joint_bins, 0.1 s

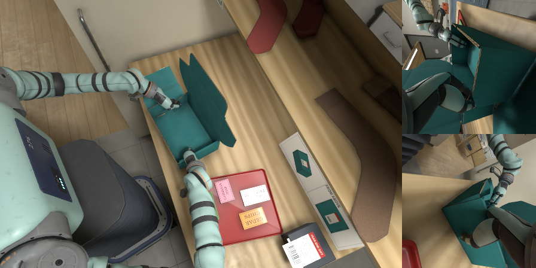R joints 50 50 -78 103 61 -28 -17, 425 -79 29, 38 6 -92, 2 100 8, 6, tips 12 34 103, 18 52 105, 4 52 105. L joints 15 34 -26 106 59 -53 -49, 478 154 63, 65 5 -75, -14 99 -5, 0, tips 9 -32 104, 18 -43 106, 3 -43 105. Torso joints 349. Base. Camera 281 -315 912, 23 33 -92, 85 -53 2

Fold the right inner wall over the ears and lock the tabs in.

128 124 129 127 124 116 137 1 129 129 128 128 127 127 128 128 128 128 128 128 128 127 128 128 0 128 129 128 128 127 129 128 127 128 128 128 128 128
